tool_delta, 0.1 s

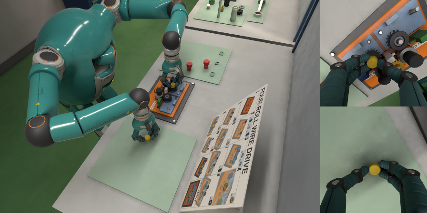R -100 770 497, 1 100 0, 87 -1 50, 19, tips 0 -18 144, 12 19 146, -12 18 146. L 14 723 755, 0 100 1, -91 0 -42, 12, tips 0 14 144, 12 -15 146, -12 -14 146. Base. Camera 786, -4 76 65, 100 6 0

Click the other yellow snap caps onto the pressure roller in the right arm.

R500500500500500500506t500495502i500502501m500504501 L500500508500500500488t500476488i500521491m500520491 B500500500
